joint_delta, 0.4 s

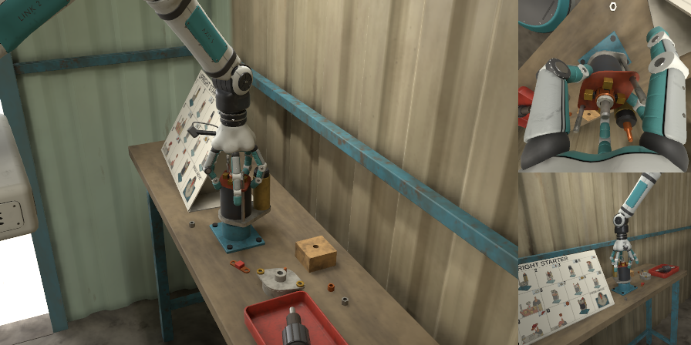R joints -20 53 87 0 40 24, 622 205 156, 0 0 -100, 100 -8 0, 70, tips 0 -42 146, 90 -29 145, 26 35 146, -25 36 146, -89 -29 145. Torso joints 898. Camera 132 -825 757, 42 78 -45, 88 -47 0

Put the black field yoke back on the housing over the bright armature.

R500498500500502500504t500498499i500500500m501503500r499502500l500500500
